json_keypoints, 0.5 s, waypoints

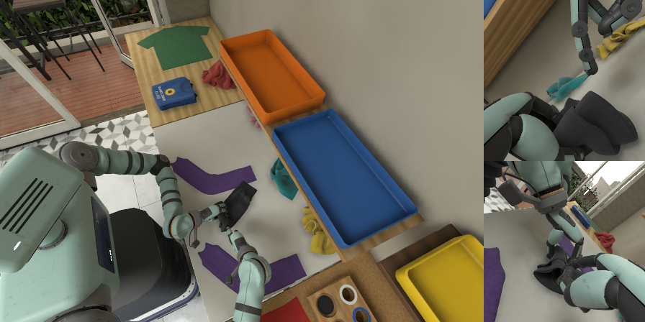R 456 -120 838, 1 18 -98, 5 98 18, 0, tips 28 65 79, 24 92 102, 5 34 54. L 450 7 801, 45 4 -89, -87 -20 -45, 17, tips 13 -24 105, 18 -52 106, 3 -54 106. Base. Camera 403 -276 1696, 21 46 -86, 91 -40 1
{"right": {"points": [455.1, -141.7, 956.5, 455.7, -130.0, 836.7, 456.6, -110.3, 840.3], "thumb": [27.6, 65.2, 79.0], "index": [24.0, 92.4, 101.9], "middle": [4.6, 33.6, 53.9]}, "left": {"points": [396.0, 1.5, 907.7, 434.3, 3.0, 792.6, 466.2, 10.4, 809.1], "thumb": [12.8, -24.1, 104.5], "index": [17.9, -52.5, 105.6], "middle": [3.0, -54.2, 105.6]}, "base": [0.0, 0.0, 0.000]}

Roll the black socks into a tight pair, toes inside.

{"right": {"points": [454.4, -141.6, 957.2, 455.0, -129.9, 837.3, 455.9, -110.2, 840.9], "thumb": [27.6, 65.1, 79.0], "index": [23.7, 92.7, 102.2], "middle": [4.7, 34.3, 53.7]}, "left": {"points": [424.2, 11.7, 923.3, 437.0, 3.9, 803.0, 468.8, 11.6, 810.6], "thumb": [13.1, -26.2, 104.2], "index": [17.7, -50.2, 105.0], "middle": [3.1, -53.5, 105.4]}, "base": [0.1, 0.0, 0.000]}
